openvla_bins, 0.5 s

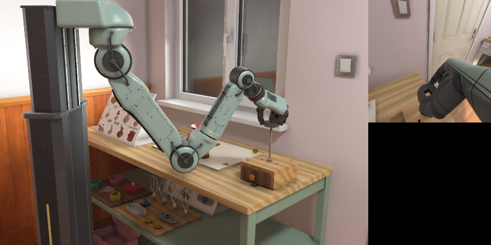R 342 -4 1450, 8 70 71, 99 4 -15, 33, tips 19 20 148, 19 90 150, 8 54 76, -14 52 67. Base. Camera 573, 0 -97 -23

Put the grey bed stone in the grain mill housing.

127 150 134 128 128 128 40 129 129 128 128 128 128 128 128 128 128 128 128 128 128 128
